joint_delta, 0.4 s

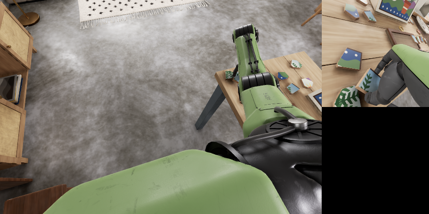R joints 37 35 45 -107 110, 440 -536 45, -2 15 -99, -76 -64 -8, 31, tips 15 15 124, 15 76 125, 6 45 64, -10 43 56. Torso joints 749. Base. Head -17 64. Camera 109 -19 683, 42 -13 -90, -30 -95 0

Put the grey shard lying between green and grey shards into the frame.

R365518715584298485t501512498i501488498m500500500r500500500 B500500500 E500500
